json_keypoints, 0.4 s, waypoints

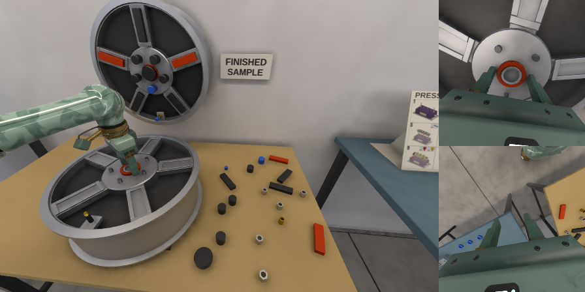R 391 -421 282, 1 0 -100, 0 100 0, 50. L 465 447 174, 0 0 -100, 35 94 0, 68. Base. Head 21 34. Camera 194 32 527, 77 30 -56, 37 -93 0
{"right": {"points": [389.5, -421.0, 402.1, 390.6, -455.8, 282.1, 390.5, -385.8, 282.2]}, "left": {"points": [464.4, 446.7, 293.7, 479.8, 487.9, 173.7, 449.4, 405.4, 173.7]}, "base": [0.0, 0.0, 0.000], "head": [0.374, 0.599]}

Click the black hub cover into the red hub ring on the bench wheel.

{"right": {"points": [389.6, -421.2, 402.1, 390.7, -456.0, 282.1, 390.5, -386.0, 282.1]}, "left": {"points": [463.1, 442.1, 313.0, 478.6, 483.2, 193.0, 448.2, 400.7, 193.1]}, "base": [0.0, 0.1, 0.000], "head": [0.375, 0.601]}
